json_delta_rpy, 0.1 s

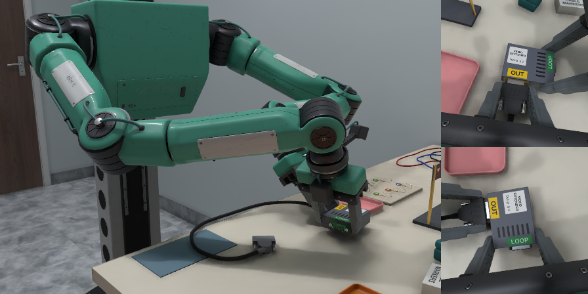R 689 81 34, -10 39 -92, 97 23 -1, 60. L 627 120 35, 65 15 -74, 21 -98 -2, 39. Camera 1163 -513 346, -80 56 -23, 57 82 -1

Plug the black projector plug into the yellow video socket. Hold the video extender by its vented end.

{"right": {"position": {"x": 0.9, "y": -0.3, "z": -0.1}, "grip": 0.45}, "left": {"position": {"x": -0.9, "y": -0.2, "z": 0.1}, "grip": 0.27}}
